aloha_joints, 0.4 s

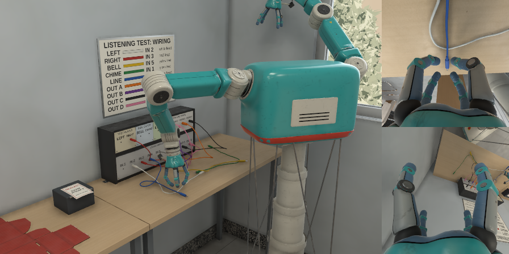R joints 136 28 -87 29 124 -114 -61, 480 -90 1447, 14 10 -98, -17 98 7, 126, tips 0 -73 123, 72 0 123, 0 72 123, -72 0 123. L joints -58 88 -1 125 67 -47 -171, 71 490 813, -14 -9 -99, 96 -24 -11, 32, tips 0 23 123, 22 0 123, 0 -23 123, -23 0 123. Torso joints 509. Base. Camera -1316 776 1485, 93 -23 -29, -24 -97 -1
[-1.010, 1.538, -0.025, 2.188, 1.172, -0.815, -2.978, 0.25, 0.000, 0.023, 0.123, 0.022, 0.000, 0.123, 0.000, -0.023, 0.123, -0.023, 0.000, 0.123, 2.372, 0.486, -1.524, 0.512, 2.163, -1.996, -1.070, 1.00, 0.000, -0.073, 0.123, 0.072, 0.000, 0.123, 0.000, 0.072, 0.123, -0.072, 0.000, 0.123, 0.509, 0.000, 0.000, 0.000]

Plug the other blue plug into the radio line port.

[-0.853, 1.491, -0.232, 2.161, 1.058, -0.803, -2.891, 0.25, 0.000, 0.023, 0.123, 0.023, 0.000, 0.123, 0.000, -0.023, 0.123, -0.023, 0.000, 0.123, 2.376, 0.476, -1.526, 0.490, 2.161, -2.004, -1.081, 1.00, 0.000, -0.073, 0.123, 0.072, 0.000, 0.123, 0.000, 0.072, 0.123, -0.072, 0.000, 0.123, 0.508, 0.000, 0.000, 0.000]
